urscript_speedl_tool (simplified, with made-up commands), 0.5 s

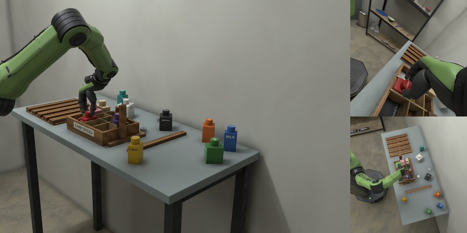R -327 458 1409, -1 100 3, -72 -3 69, 29, tips 15 24 125, 24 68 126, 6 68 125, -10 43 56. Base. Camera 557, 1 32 95, 100 -4 0

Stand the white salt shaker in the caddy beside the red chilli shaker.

speedl(in_tool([-0.001, 0.001, -0.066, 0.00, -0.01, 0.00]), a=5)
rq_move(155)
set_thumb([0.000, -0.003, 0.000])
set_index([0.000, 0.005, -0.002])
set_middle([0.002, 0.007, 0.000])
set_ring([0.000, -0.004, 0.018])
set_base([0.000, 0.000, 0.000])
